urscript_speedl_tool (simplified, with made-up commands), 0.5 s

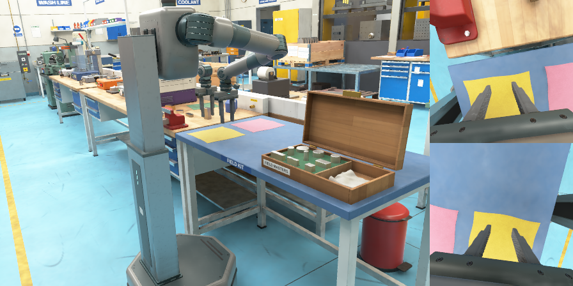R 45 465 1920, 0 100 -1, -84 0 -54, 55. L -68 466 2100, 0 100 0, 86 0 51, 55. Base. Camera 566, -2 30 96, 100 5 0

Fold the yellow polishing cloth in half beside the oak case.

right: speedl(in_tool([-0.004, 0.001, 0.000, 0.00, 0.00, 0.00]), a=5)
right: rq_move(145)
left: speedl(in_tool([0.003, -0.002, 0.002, 0.00, 0.00, -0.03]), a=5)
left: rq_move(146)
set_base([0.000, 0.000, 0.000])
